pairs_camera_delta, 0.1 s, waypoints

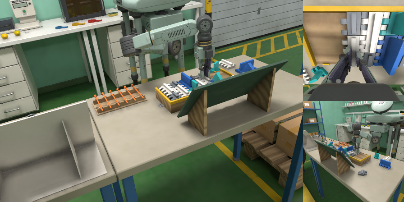R 259 -130 1232, 10 85 51, -91 28 -29, 11. Base. Camera 1462, -10 -86 -51

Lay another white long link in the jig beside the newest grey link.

position x=+1 y=+1 z=+0 rotation rx=-0.1 ry=+0.1 rz=+0.2 grip=+21 | base forward=+0 left=-1 turn_left=+0.0
